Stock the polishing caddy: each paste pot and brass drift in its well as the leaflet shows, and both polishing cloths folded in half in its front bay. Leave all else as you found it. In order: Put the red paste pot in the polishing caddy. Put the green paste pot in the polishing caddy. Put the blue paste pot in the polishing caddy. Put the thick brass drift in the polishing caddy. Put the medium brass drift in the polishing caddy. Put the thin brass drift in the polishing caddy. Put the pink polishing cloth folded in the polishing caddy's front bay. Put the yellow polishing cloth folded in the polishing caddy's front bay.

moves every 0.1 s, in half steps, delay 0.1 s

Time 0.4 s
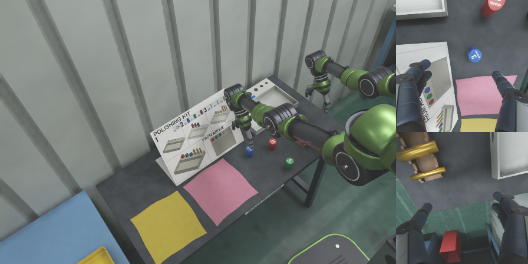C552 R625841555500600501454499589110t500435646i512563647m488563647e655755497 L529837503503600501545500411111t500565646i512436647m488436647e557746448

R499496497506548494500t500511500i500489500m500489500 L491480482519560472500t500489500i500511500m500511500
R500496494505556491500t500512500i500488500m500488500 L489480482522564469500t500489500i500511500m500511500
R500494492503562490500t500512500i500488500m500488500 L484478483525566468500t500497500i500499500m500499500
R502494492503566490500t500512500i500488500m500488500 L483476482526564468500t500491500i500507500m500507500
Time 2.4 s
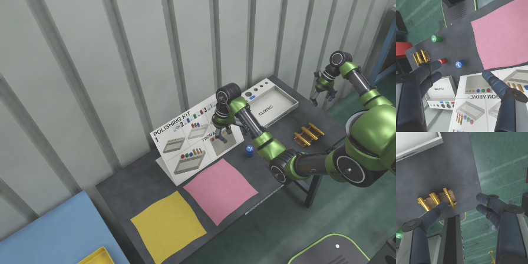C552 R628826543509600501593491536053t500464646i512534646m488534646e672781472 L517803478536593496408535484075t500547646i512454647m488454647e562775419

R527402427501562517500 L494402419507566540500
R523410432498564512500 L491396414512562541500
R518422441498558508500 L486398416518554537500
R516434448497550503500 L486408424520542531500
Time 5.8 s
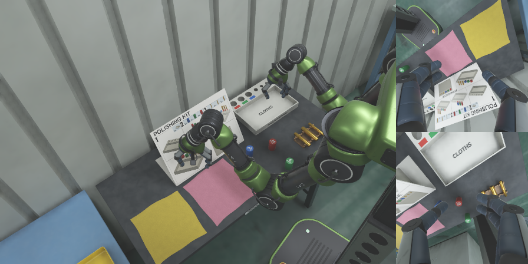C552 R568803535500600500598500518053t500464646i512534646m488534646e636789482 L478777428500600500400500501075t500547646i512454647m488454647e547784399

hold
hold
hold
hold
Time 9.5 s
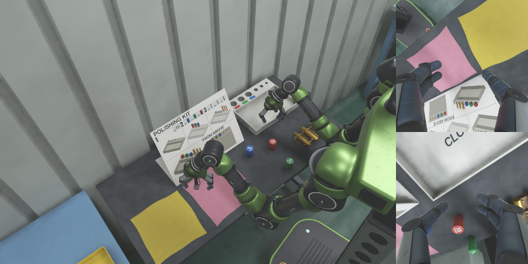C552 R566845532500600500599500516053t500464646i512534646m488534646e636831482 L477819429500600500400500501075t500547646i512454647m488454647e547826399

R495456394500516500500
R494454385500520500500
R494478398500520500500
R495512416499520502500
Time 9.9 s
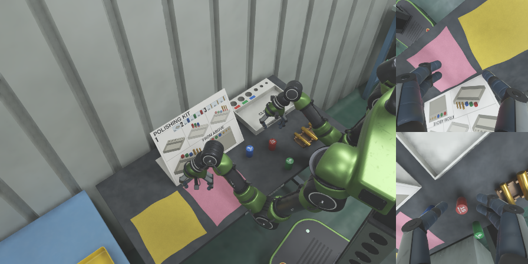C552 R565839516500600500600500508053t500464646i512534646m488534646e638833476 L477819429500600500400500501075t500547646i512454647m488454647e547826399

R499540444499514502500
R502552471
R502542487500504500500
R502526497
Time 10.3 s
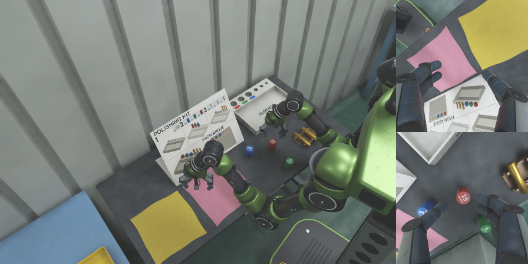C552 R565844508500600500600500500053t500464646i512534646m488534646e644834470 L477819429500600500400500501075t500547646i512454647m488454647e547826399

hold
hold
hold
hold
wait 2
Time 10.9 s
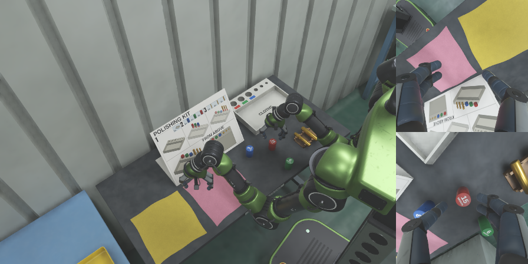C552 R565846508500600500600500500053t500464646i512534646m488534646e646834468 L477819429500600500400500501075t500547646i512454647m488454647e547826399

R500500500
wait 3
R504514495
R504526491
R504538491
R503542492
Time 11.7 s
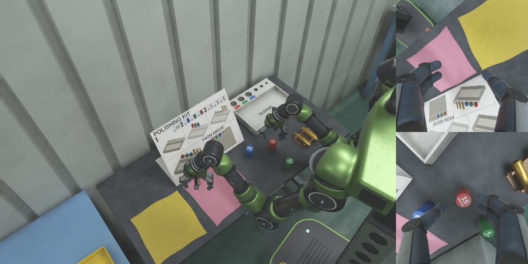C552 R565848507500600500600500500053t500464646i512534646m488534646e646834468 L477819429500600500400500501075t500547646i512454647m488454647e547826399

R504542495
R502538497500500503500
R501526498
hold
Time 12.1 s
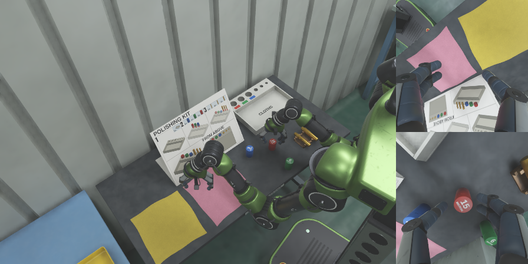C552 R565853506500600500600500500053t500464646i512534646m488534646e650834466 L477819429500600500400500501075t500547646i512454647m488454647e547826399

hold
R503502500
R503500500
hold
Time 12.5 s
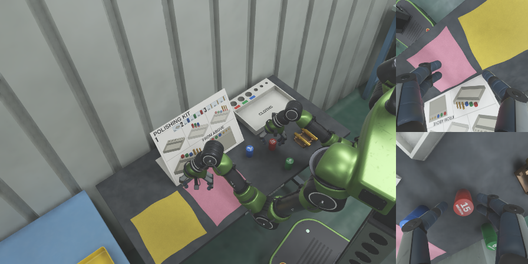C552 R565856506499600500600501500053t500464646i512534646m488534646e651834465 L477819429500600500400500501075t500547646i512454647m488454647e547826399

Rt500504500i500496500m500496500
Rt500505500i500495500m500495500
Rt500505500
Rt500505500i500495500m500495500
Rt500506500i500495500m500495500
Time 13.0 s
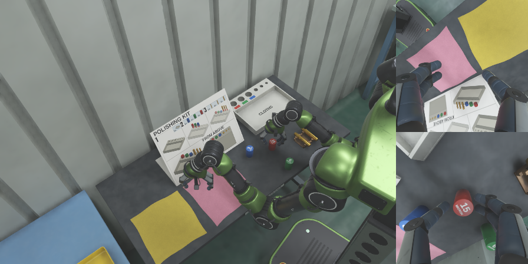C552 R565856506499600500600501500045t500469646i512531646m488531646e651834465 L477819429500600500400500501075t500547646i512454647m488454647e547826399

Rt500506500
Rt500506500i500496500m500496500
Rt500506500i500496500m500496500
Rt500506499i500496500m500496500
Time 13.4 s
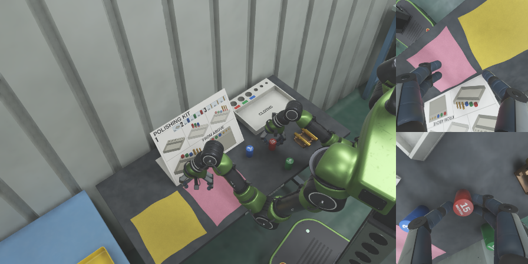C552 R565856506499600500600501500034t500475646i512526646m488526646e651834465 L477819429500600500400500501075t500547646i512454647m488454647e547826399

Rt500500499i500496500m500501500
Rt500505498i500497499m500497499
Rt500514495i500491497m500490497
Rt500517494i500489496m500488496
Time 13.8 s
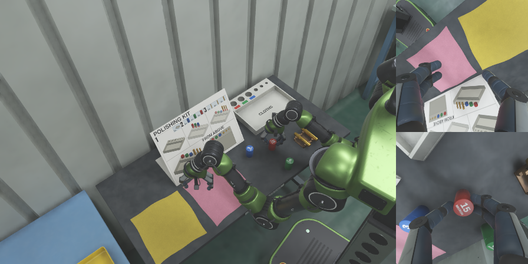C552 R565856506499600500600501500030t500477645i512523647m488525646e651834465 L477819429500600500400500501075t500547646i512454647m488454647e547826399

Rt500515495i500489497m500488497
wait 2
R501474498
R500448500
R494416511500504500500
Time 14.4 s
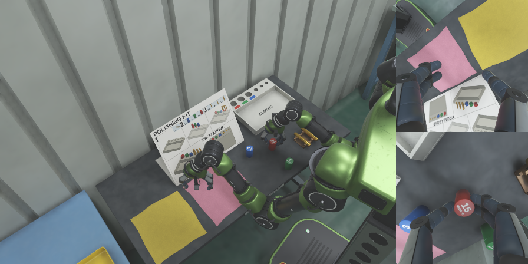C552 R565856506499600500600501500027t500480645i512523646m488525646e651834465 L477819429500600500400500501075t500547646i512454647m488454647e547826399

R486396525500506497500
R469392552500512497500i500488496m500486496
R454400575500514497500t500516494i500488496m500483495
R440418597500516497500t500518493i500488496m500481494
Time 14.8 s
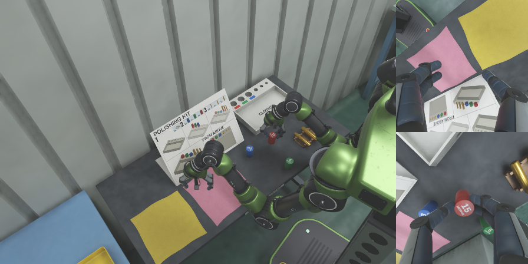C552 R563842509500600500600500497026t500480645i512521646m488525647e642833471 L477819429500600500400500501075t500547646i512454647m488454647e547826399

R432434611500516497500t500519492m500480493
R427448618500514497500t500517494i500493498m500482494
R426456622501514498500t500518493i500492497m500480493
R426464622500514500500t500519493i500491497m500479493
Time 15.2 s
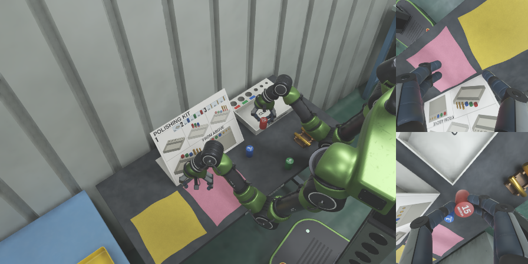C552 R554832523501600499599499490024t500480644i512519645m488526647e625828484 L477819429500600500400500501075t500547646i512454647m488454647e547826399

R425468624500514500500
R424474625500514500500
R422480627501516498500
R422488627503516500500
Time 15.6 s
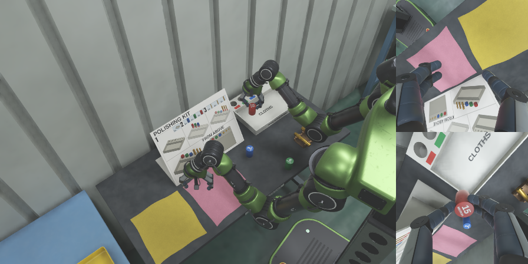C552 R541826544503600498598497482024t500481644i512519645m488526647e612818497 L477819429500600500400500501075t500547646i512454647m488454647e547826399

R424498625503516500500
R424516621503516500500
R430536613503516500500
R447562588503516500500
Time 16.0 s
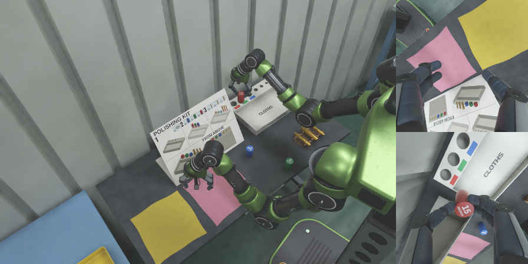C552 R530825562504600498597496474024t500481644i512519645m488526647e602806509 L477819429500600500400500501075t500547646i512454647m488454647e547826399

R466582559502512501500
R483588530502508501500
R493580512
R499556502
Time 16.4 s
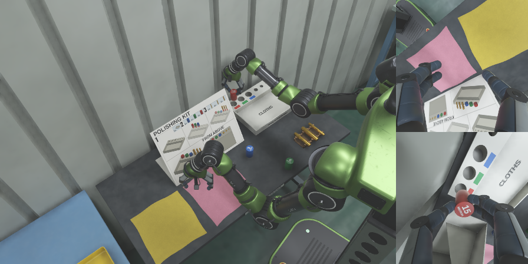C552 R521836576505600498594495466024t500481644i512519645m488526647e598798514 L477819429500600500400500501075t500547646i512454647m488454647e547826399

R501532498
hold
hold
hold
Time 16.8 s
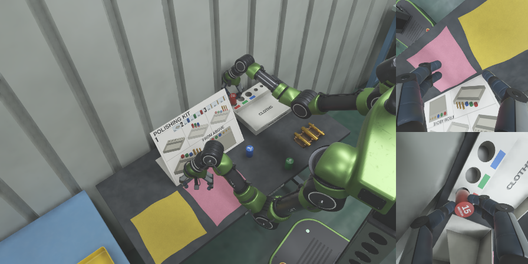C552 R521843576504600498594495466024t500481644i512519645m488526647e598799514 L477819429500600500400500501075t500547646i512454647m488454647e547826399

hold
hold
R504500501494500505500t500518493i500492498m500478492
R506502505487500508500
R508504506
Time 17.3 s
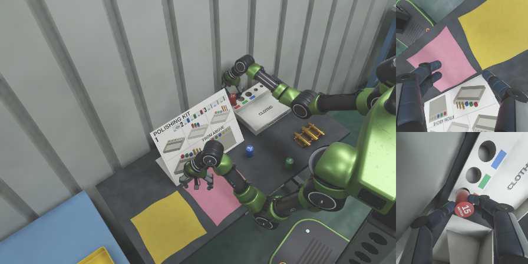C552 R521843576504600498594496466024t500481644i512519645m488526647e599799514 L477819429500600500400500501075t500547646i512454647m488454647e547826399

R506504505
R504506501
R501508498
R501512498
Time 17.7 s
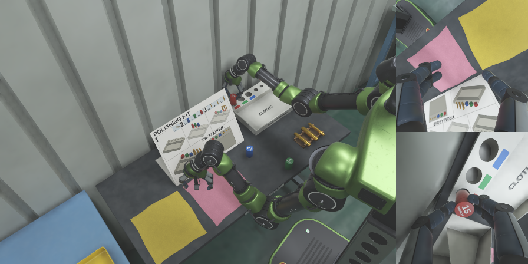C552 R521844577501600493594497466024t500481644i512519645m488526647e599798515 L477819429500600500400500501075t500547646i512454647m488454647e547826399

R501514498
R501514498
R501514498
R502514497
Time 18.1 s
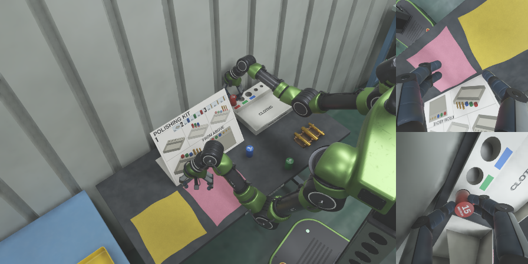C552 R521847577501600493594496466024t500481644i512519645m488526647e599798515 L477819429500600500400500501075t500547646i512454647m488454647e547826399

R502514497
R504514498
R503514500
R503514500
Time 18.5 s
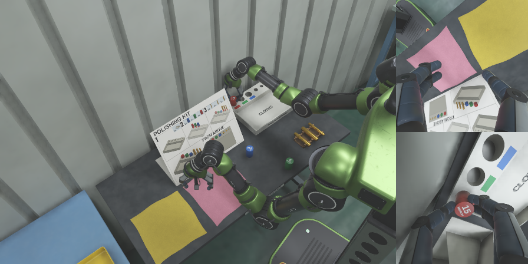C552 R521849577501600493594497466024t500481644i512519645m488526647e600799515 L477819429500600500400500501075t500547646i512454647m488454647e547826399

R501514498
R501514498
R502514497
R502514497
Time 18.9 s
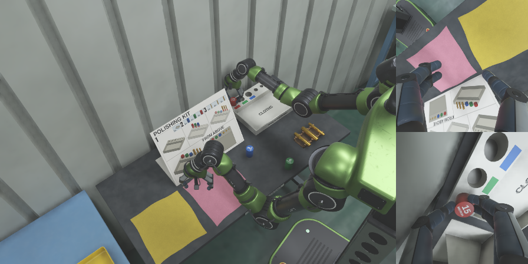C552 R521851577501600493594497466024t500481644i512519645m488526647e600799515 L477819429500600500400500501075t500547646i512454647m488454647e547826399

R502512497
R501508498
Rt500517494m500477491
hold
